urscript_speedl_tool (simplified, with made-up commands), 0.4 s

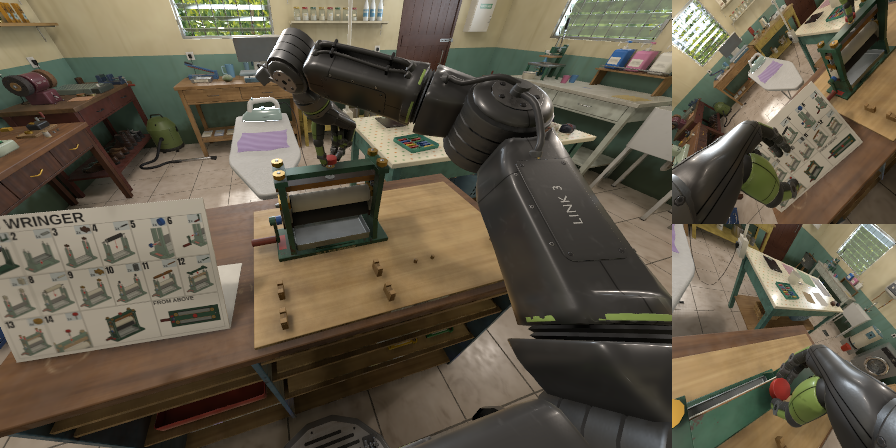R -15 243 510, -1 100 -1, 60 1 80, 26, tips 14 26 124, 23 68 125, 6 68 125, -10 41 57, -22 41 51. L -407 188 145, 0 100 0, 1 0 -100, 40, tips 14 -20 124, 24 -74 126, 7 -75 125, -10 -40 66, -22 -40 59. Base. Head -16 42. Camera 528, 0 67 74, 100 0 0

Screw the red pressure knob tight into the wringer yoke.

right: speedl(in_tool([0.001, 0.000, -0.001, -0.01, 0.00, 0.89]), a=5)
right: rq_move(225)
right: set_thumb([0.000, -0.006, 0.000])
right: set_index([0.000, 0.000, 0.000])
right: set_middle([0.000, 0.003, 0.002])
right: set_ring([-0.002, 0.003, -0.003])
right: set_little([0.000, 0.000, 0.000])
left: speedl(in_tool([-0.001, -0.001, 0.001, 0.00, 0.00, 0.00]), a=5)
left: rq_move(149)
left: set_thumb([0.000, 0.000, 0.000])
left: set_index([0.000, 0.000, 0.000])
left: set_middle([0.000, 0.000, 0.000])
left: set_ring([0.000, 0.000, 0.000])
left: set_little([0.000, 0.000, 0.000])
set_base([0.000, 0.000, 0.000])
set_head([0.00, 0.00])
